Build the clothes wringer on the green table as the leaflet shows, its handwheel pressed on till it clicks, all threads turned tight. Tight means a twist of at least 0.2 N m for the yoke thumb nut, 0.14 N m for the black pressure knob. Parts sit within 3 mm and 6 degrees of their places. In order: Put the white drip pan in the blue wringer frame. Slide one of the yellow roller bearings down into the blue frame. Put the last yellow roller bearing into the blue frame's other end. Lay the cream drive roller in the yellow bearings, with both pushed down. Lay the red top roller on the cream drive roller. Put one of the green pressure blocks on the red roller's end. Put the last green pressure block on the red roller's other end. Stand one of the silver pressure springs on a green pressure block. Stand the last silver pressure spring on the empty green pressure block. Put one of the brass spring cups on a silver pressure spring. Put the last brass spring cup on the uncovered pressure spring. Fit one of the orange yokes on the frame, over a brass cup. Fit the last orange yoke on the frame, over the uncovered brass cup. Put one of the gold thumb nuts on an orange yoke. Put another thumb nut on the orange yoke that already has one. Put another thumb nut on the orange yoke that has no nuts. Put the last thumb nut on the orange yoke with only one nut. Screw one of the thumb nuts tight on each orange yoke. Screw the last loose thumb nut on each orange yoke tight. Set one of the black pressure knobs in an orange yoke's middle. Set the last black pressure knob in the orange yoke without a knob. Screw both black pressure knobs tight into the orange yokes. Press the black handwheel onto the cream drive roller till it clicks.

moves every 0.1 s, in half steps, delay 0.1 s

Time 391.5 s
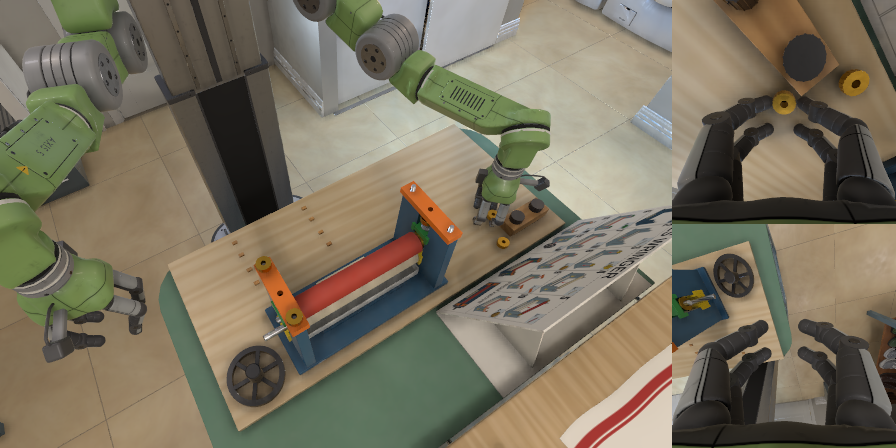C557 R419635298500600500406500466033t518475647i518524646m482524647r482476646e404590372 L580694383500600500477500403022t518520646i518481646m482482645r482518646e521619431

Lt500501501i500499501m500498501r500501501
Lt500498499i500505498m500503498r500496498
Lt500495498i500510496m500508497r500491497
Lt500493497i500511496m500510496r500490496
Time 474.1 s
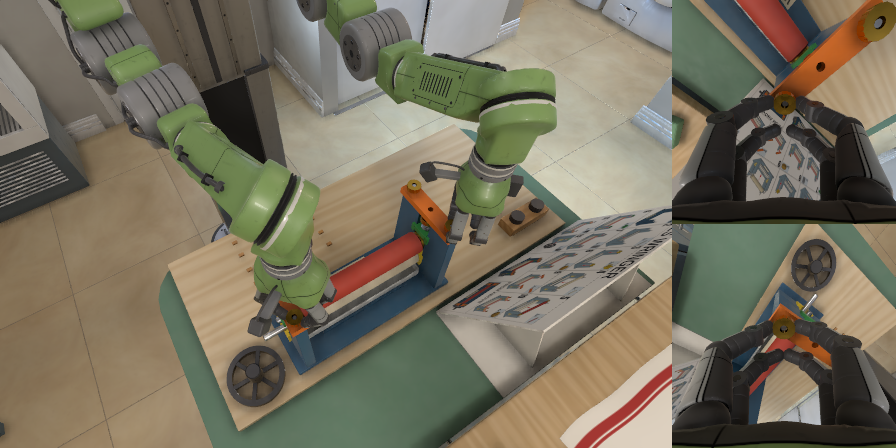C557 R483643306500600500416500555019t518483646i518518647m482506643r482493643e435598364 L548643339500600500543500590019t519518647i518483646m482492643r482508643e512600405

R510498489500616500500t500507497i500486495m500499499r500501499 L486496488500616500500t500487495i500516493m500506497r500494497
R507498486500618500500t500506498i500489496m500501500r500499500 L483498492500616500500t500490496i500513495m500501499r500499499
R503498486498618501500t500504498i500491497m500503501r500497501 L481496495498618501500t500493497i500509497m500497501r500503501
R500498485498616501500t500504499r500497502 L480496498498618501500t500495498i500507498m500496502r500504502
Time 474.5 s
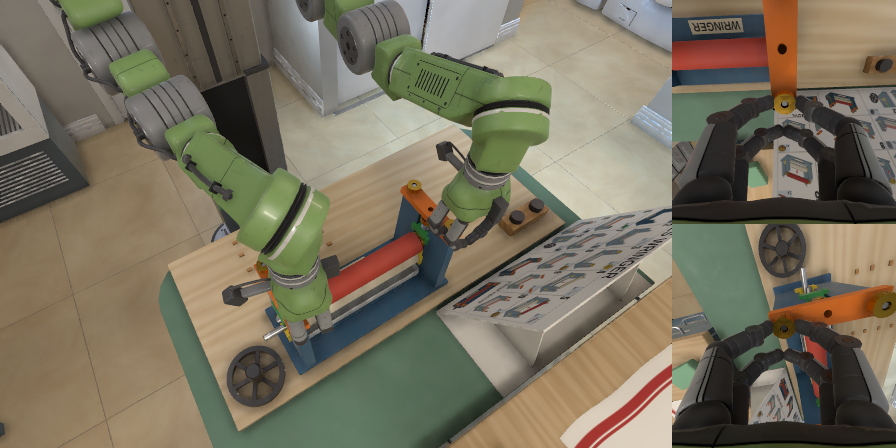C557 R485643303500600500487500599020t518482646i518518647m482507643r482492643e438600361 L545643337500600500596500526019t519518647i518483646m482493643r482507642e511596405

R496498485500616500500t500505498i500490497m500501501r500499501 L481498502500616500500i500506498m500496502r500504502
R492498486500618500500t500507498i500487496m500498500r500502500 L481498506500616500500t499493498i500508498m500498501r500502501
R487500486500616500500m500497499r500504498 L482498510500616500500i500509497m500500499r500500499
R486498488500616500500m500498499r500502499 L483498512500618500500m500501499r500499499
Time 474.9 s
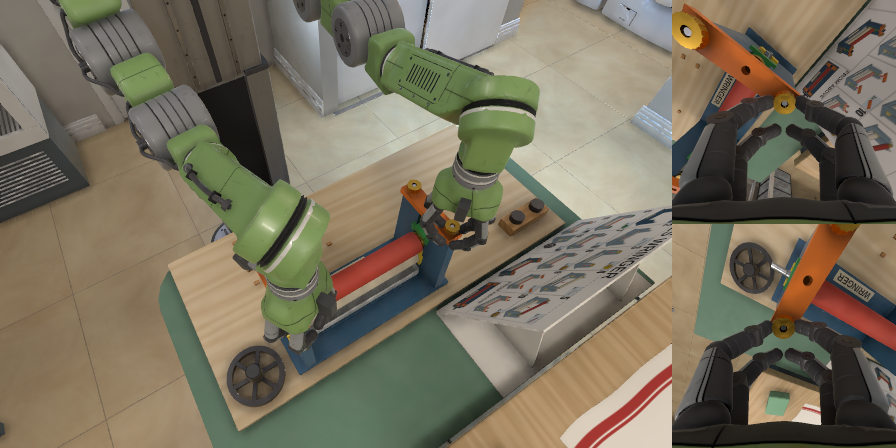C557 R484643299500600500566500575019t518482646i518517647m482507643r482492644e438602358 L542643338500600500583500445020t519518647i518482647m482490644r482510644e508594407

R483498492498616501500t500506498i500490497m500501500r500499500 L485498515500618500500i500509497
R481498495498618501500t500505498i500491497m500502501r500498501 L488498518500616500500e493474514
R480498498500618500500i500493497m500503501r500497501 L493498518500616500500e495480513
R479498502499616498500t500505498i500494498m500503501r500497501e498510494 L495498519500616500500t500494498m500499501r500501501e498496510
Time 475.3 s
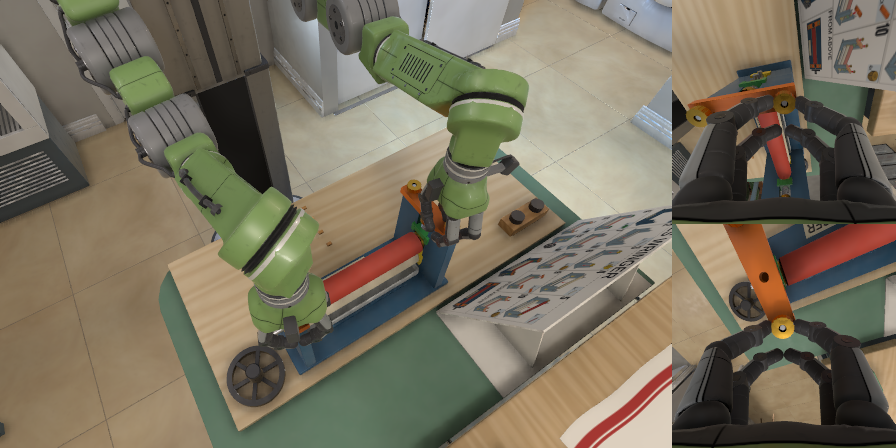C557 R481643298499600500600501499020t518481647i518517647m482508644r482491644e437605357 L540643341500600500513500401020t518518647i518482647m482491643r482510643e506590410

R481500506500616500500i500493498r500498501 L500498520500618500500e499504509
R481498511500618500500t500508497i500490497m500498499r500502499e497506499 L503498518500618500500e501502508
R482498514500618500500t500512496i500486495m500493497r500507497 L507498517500618500500t500495498i499507497m500499500r500501500e504500505
R486498517498616501500t501513495i500485494m500491496r500509496 L511498515500616500500r500501500e506500504
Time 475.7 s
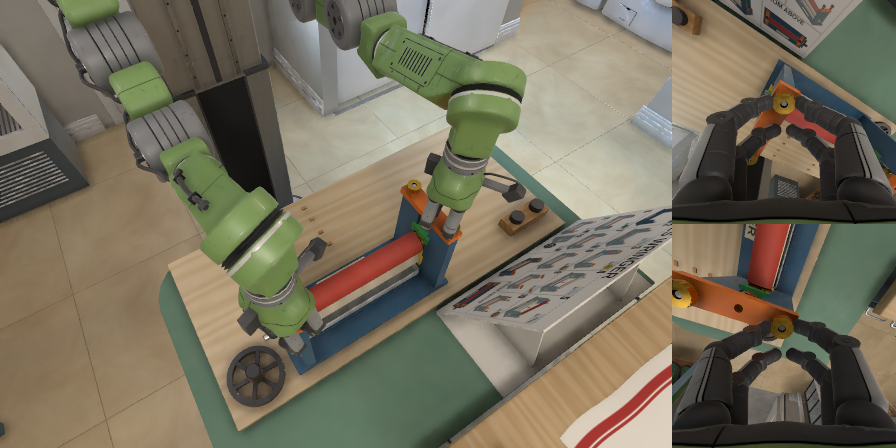C557 R477643299500600500565500424019t518481646i518516646m482508643r482491643e435608358 L541643344500600500433500425020t518518647i518481647m482489644r482511644e506591413

R490498517500606500500t501512496m500494498r500506498e498508505 L510498513500606500500t500496498m500498500r500502500e507496501
R494498516500588500500t500511496i500487495m500497499r500503499 L510498509500588500500t500495498i499509497m500500499r500500501
R497498512500560500500t500506499i500493498m500499500r500501500 L507498506500562500500t500497499i500505499m500501500r500499500e507502495
R497498508500528500500t499500500i500500501m500500499r500500499 L502498504500530500500t500500501i500500501m500501500r500499500
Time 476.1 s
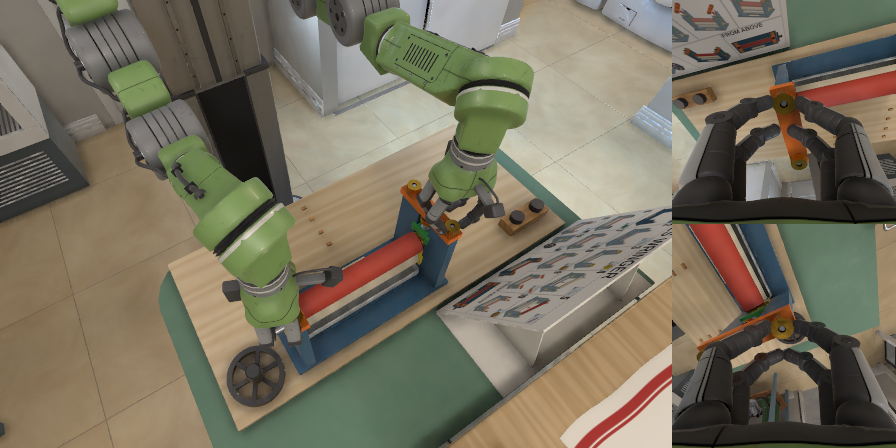C557 R476643302500600500506500400019t518481647i518516646m482506643r482493643e434609360 L543643346500600500402500480020t519518646i518481647m482489644r482511645e507591413

R498496505500508500500t500499500i500501500m500501500r500499500 L499496503t500501500i500499500m500499500r500501499
R497492503t500498500i500502500m500502500r500498500 L498492501t500502500i500499500m500498501r500502500
R498490501500484500500t500498499i500502499m500502500r500498500 L496490502499484498500t500502499i500498499m500497500r500503500
R498488496500456500500t500498499i500502499m500503500r500497500 L492488501499456498500t500503499i500497499m500496500r500504500
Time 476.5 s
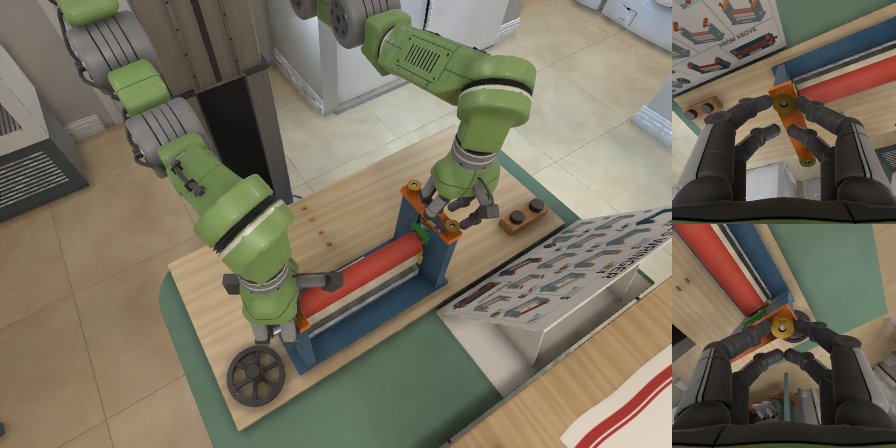C557 R476642301500600500507500400024t518478647i518518647m482508643r482491643e434607360 L543642346500600500402500480024t519520647i518479647m482488644r482512644e507591413

R501490493500426500500t500495500i500506500m500512502r500490502 L487490499500426500500t500505500i500495499m500491501r500509501
R504492489500402500500t500497500m500513503r500488503 L484494494500402500500i500497500m500490502r500509502
R508496488500388500500t501499500m500513503r500489503 L485498491500388500500r500508502
R510498489500384500500r500492502 L488500488500384500500m500495501
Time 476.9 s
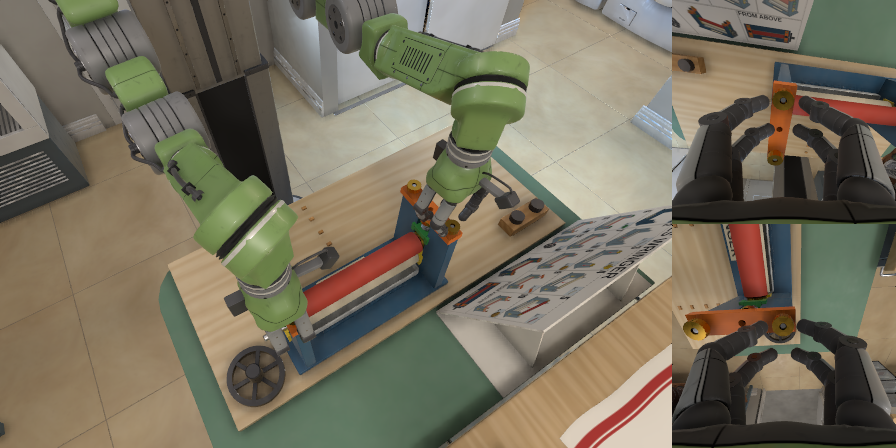C557 R477641299500600500567500426033t518475646i518523647m482519645r482480645e435603359 L541640344500600500435500424033t519524647i518476646m482479646r482521646e506594412

R512500493500384500500m500505501 L492500486500384500500m500497501r500503501
R514498496500384500500 L494498485500384500500
R516496502499384498500 L498498486500382500500
R516498506500384500500 L501498487500384500500
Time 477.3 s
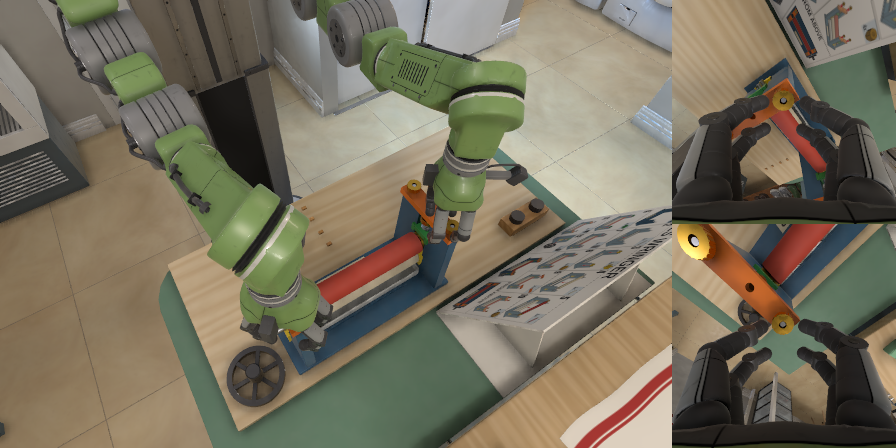C557 R481641297500600500600500501032t519476646i518524647m482524646r482476646e436599358 L540641340500600500515500401033t519524647i518476647m482476647r482524647e507597408

R515498509500384500500 L506498489499384498500
R514498512500384500500 L509498490499384498500
R511498515500384500500r500499500 L511498491500382500500
R509498516500382500500 L515498494500382500500
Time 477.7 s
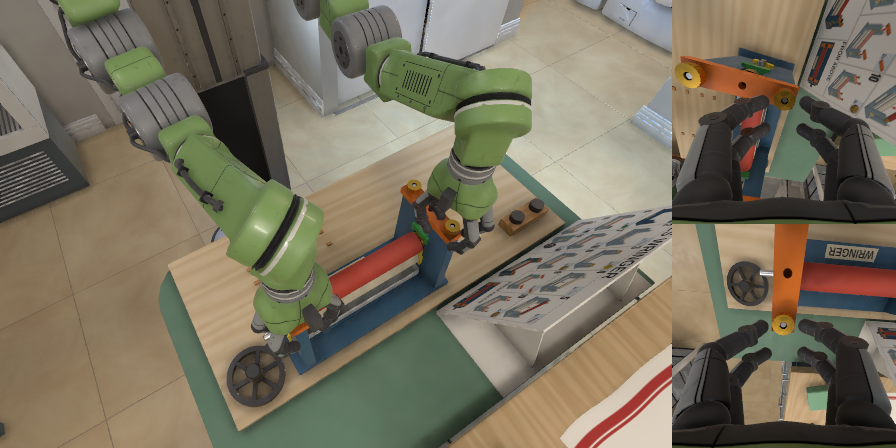C557 R484641299499600500565501576032t519476646i518524647m482524646r482476646e437596359 L542641337500600500585500447033t519524647i518476647m482476647r482524647e509600404

R505498517500382500500 L516498497500384500500
R502498521500384500500 L516498502500384500500
R499498522502384499500 L516496506499382498500
R493498520502384499500 L513496510499384498500
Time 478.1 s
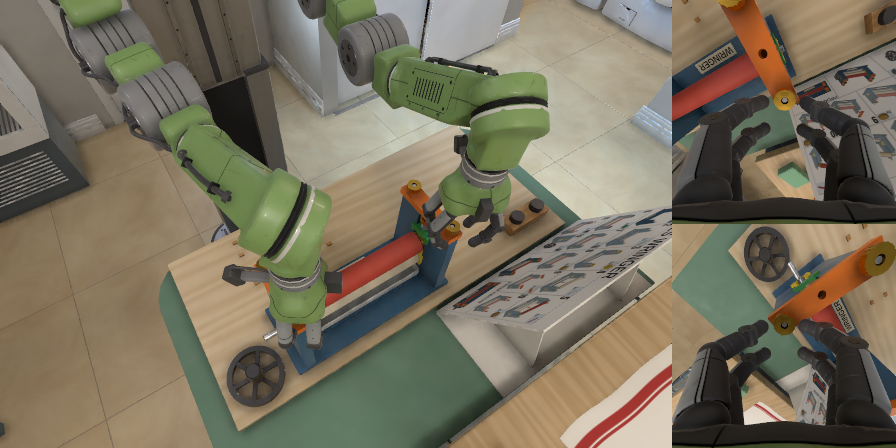C557 R485641303499600500485500599032t519476646i518524647m482524646r482475646e437593362 L545641337500600500596500529033t519524647i518476647m482476647r482524647e512602403

R488498518500382500500 L512498512500384500500
R487498516500382500500 L511498515500384500500
R485500515500384500500e490480511 L508500518500384500500
R483502512500384500500e489492509 L504502520500384500500
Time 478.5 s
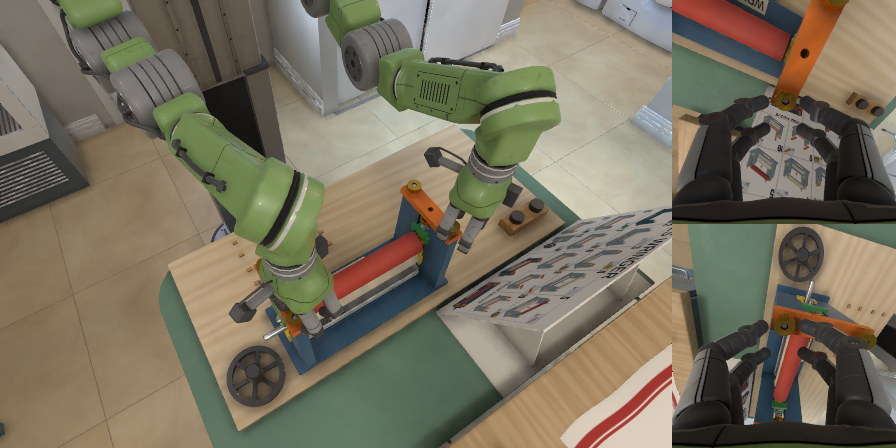C557 R483641306499600500415500553032t519476646i518524647m482524646r482475646e434590365 L548641339500600500541500591033t519524647i518476647m482476647r482524647e513605403

R482504508500382500500e489500505 L501502522500382500500
R479506502500384500500 L498504520500382500500
R480504498500384500500t500504500i500495500m500496500r500504500 L493504520500384500500t500495500i500505500m500505500r500495500
R480506498502384499500e493508494 L489506520500384500500
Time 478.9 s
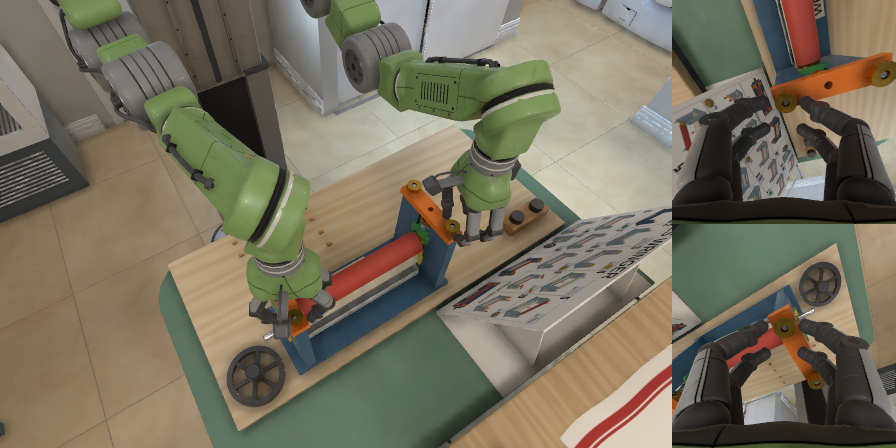C557 R479643306500600499404499471031t519476646i518524647m482524646r482476646e431589367 L548642343500600500458500591031t519524647i518476647m482476647r482523647e513607406

R485502496500394500500t500504500i500495500r500504500 L487502516500394500500t500495500i500505500m500505500r500495500
R489502494500410500500t500504500i500495500m500496500r500504500 L488498512500412500500t500495500i500505500m500505500r500495500
R491500495500438500500t500504500m500496500r500504500e501502491 L491498508500440500500t500492497i500512496m500512496r500488496
R495498498500472500500t500502499i500495498m500497499r500504499 L493498505500472500500t500482493i500525489m500525489r500475489
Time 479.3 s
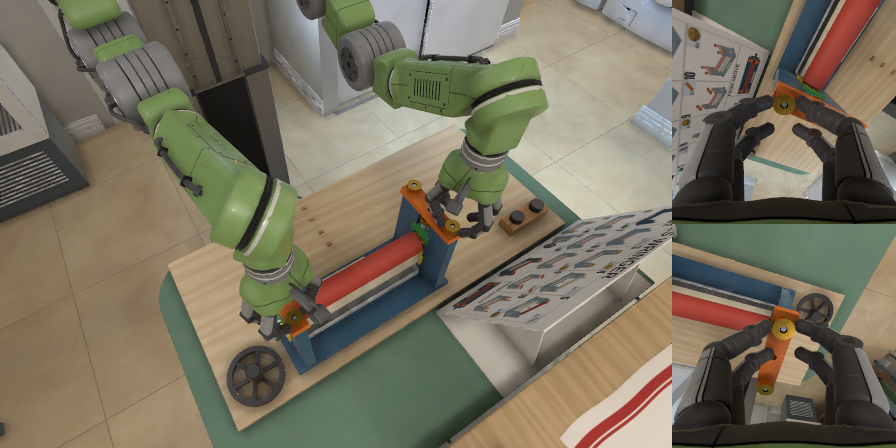C557 R477643305500600500441500419022t519481647i518519647m482519646r482481646e431590366 L546643345500600500412500548021t519518647i518481647m482484646r482516646e511608408

Rt500514494i500478490m500481492r500520492 L497498503t500479490i500531484m500529485r500472485
Rt499524488i500465481m500468483r500532483 Lt500483492i500526487m500517491r500483491
Rt499526487i500464480m500468482r500532482 L500496504500500500500t500484493i500523490m500511495r500489495
Rt499526488i500465481m500479488r500521488 Lt500486495i500519493m500507498r500493498
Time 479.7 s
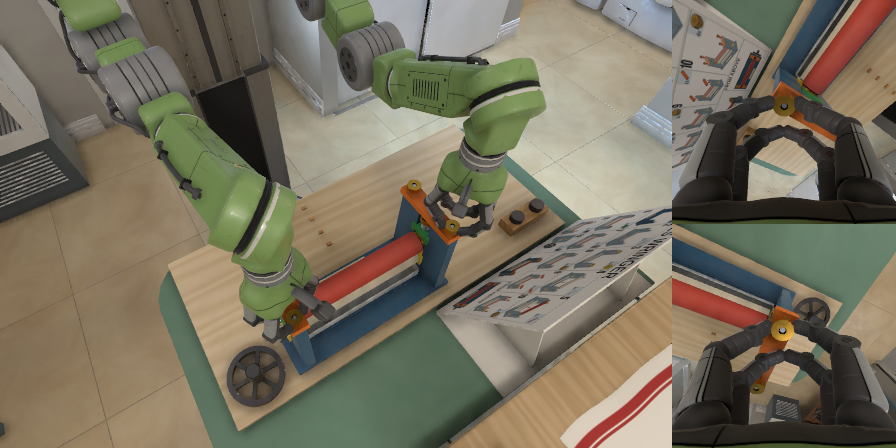C557 R477643304500600500444500417017t519482645i518516645m482505641r482495641e431591366 L546643345500600500411500545018t519517646i518483646m482495642r482505642e511608408

R498496505500504500500t500523490i500469484m500483491r500517491 L500496504500504500500t500488496i500516495m500505499r500495499
R499496509500528500500t500521491i500471486m500485493r500515492 L502496504500528500500t500489496i500515495m500504499r500496499
R502496510500554500500t500519492i500473487m500487494r500513494 L504496500500556500500t500491497i500512496m500502499r500498499
R507496512500582500500t500518493i500474489m500489495r500511495 L507498497499584498500t499493498i500510497m500499501r500501501
